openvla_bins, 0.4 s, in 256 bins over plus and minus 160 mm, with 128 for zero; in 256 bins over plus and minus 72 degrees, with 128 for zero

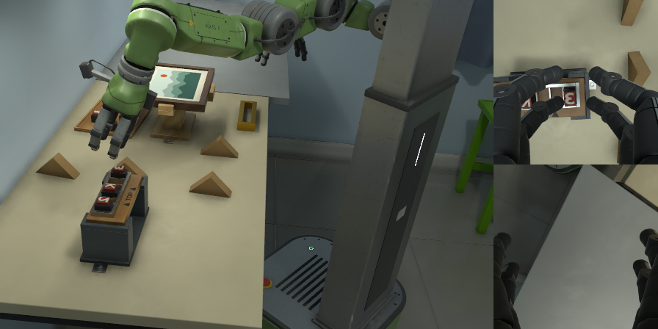R 108 -335 1685, -8 85 52, -88 19 -45, 126, tips 18 -74 147, 18 74 147, -18 74 147, -18 -74 147. L -257 -40 1007, -41 76 50, 12 -50 86, 25, tips 18 21 147, 18 -20 146, -18 -21 146, -18 20 147. Base. Camera 672, 9 -85 -52

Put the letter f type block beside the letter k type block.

128 128 128 128 128 128 255 128 128 128 128 128 128 128 128 128 128 128 128 111 101 172 120 187 159 75 128 130 128 128 125 128 128 126 128 128 130 128 128 128 128
